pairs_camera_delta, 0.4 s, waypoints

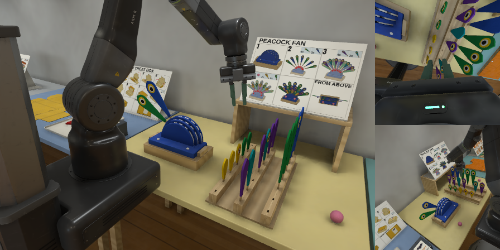R 175 -79 838, 13 94 30, 98 -9 -15, 24. Base. Camera 557, 3 -92 -40

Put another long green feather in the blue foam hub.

position x=+110 y=+58 z=-86 rotation rx=+5.8 ry=+16.9 rz=+14.3
